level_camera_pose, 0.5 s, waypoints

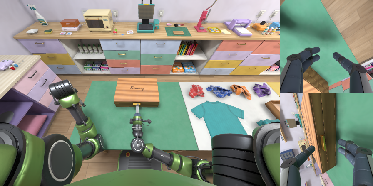R -15 638 295, 0 50 87, 0 87 -50, 60, tips 0 -39 145, 12 38 147, -12 38 147. L -402 571 310, 0 100 0, -74 0 67, 33, tips 0 26 145, 12 -25 146, -12 -24 146. Base. Head 0 55. Camera 1533, 0 82 57, 100 0 0
R496660324500550587500587450060t500500500i500500500m500500500 L399643327500600500426500567033t500500500i500500500m500500500 B500500500 E500500

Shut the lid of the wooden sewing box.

L399643328500600500426500567033 B473500499
